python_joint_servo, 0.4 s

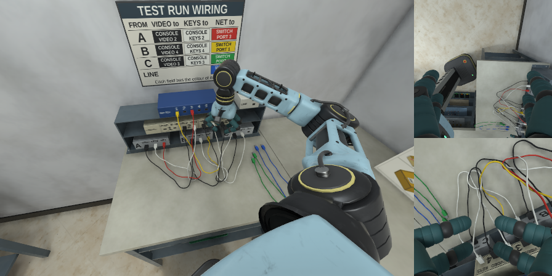R joints 50 73 -38 110 84 -106 -3, 428 -369 246, 0 0 -100, 83 55 0, 24, tips 19 -20 109, 19 21 109, -19 20 109, -19 -20 109. L joints 148 17 -146 40 -33 115 -17, 501 277 574, 0 0 -100, 91 -43 0, 112, tips 19 66 131, 19 -66 131, -19 -66 131, -19 66 131. Torso joints 764. Base. Head -38 45. Camera 118 -51 647, 56 -44 -71, -62 -79 0
right.servo_j([0.872, 1.274, -0.664, 1.914, 1.461, -1.850, -0.051])
right.gripper.move(0.024)
right.move_thumb(0.019, -0.020, 0.109)
right.move_index(0.019, 0.021, 0.109)
right.move_middle(-0.019, 0.020, 0.109)
right.move_ring(-0.019, -0.020, 0.109)
left.servo_j([2.580, 0.293, -2.544, 0.700, -0.583, 2.007, -0.298])
left.gripper.move(0.112)
left.move_thumb(0.019, 0.066, 0.131)
left.move_index(0.019, -0.066, 0.131)
left.move_middle(-0.019, -0.066, 0.131)
left.move_ring(-0.019, 0.066, 0.131)
torso.move(0.764)
base.move(0.000, 0.000, 0.000)
head.move(-0.664, 0.785)

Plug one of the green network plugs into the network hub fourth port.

right.servo_j([0.682, 1.541, -0.693, 1.956, 1.550, -1.576, -0.308])
right.gripper.move(0.025)
right.move_index(0.019, 0.020, 0.109)
base.move(0.000, 0.000, -0.001)
